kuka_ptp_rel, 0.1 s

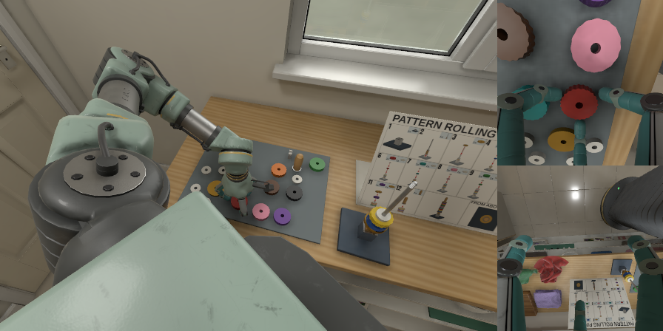R joints -13 128 21 106 -85 102 84, 385 -400 465, 0 0 -100, 0 100 0, 142, tips 0 -82 147, 71 41 147, -71 41 147. L joints 66 69 -112 122 -144 69 -71, 299 354 21, 0 0 -100, -45 -89 0, 58, tips 0 37 139, 32 -18 139, -32 -18 139. Torso joints 447. Base. Head 48 52. Camera 74 56 695, 40 45 -79, 74 -67 0

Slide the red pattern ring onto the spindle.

L: PTP_REL {A1 -0.21, A2 -0.04, A3 0.00, A4 -0.13, A5 -0.11, A6 -0.19, A7 0.10}
L: GRIP(52.0)
L: SET_thumb({thumb_x 0.0, thumb_y 1.7, thumb_z -2.4})
L: SET_index({index_x 2.6, index_y -1.4, index_z -4.5})
L: SET_middle({middle_x -2.5, middle_y -1.1, middle_z -4.5})
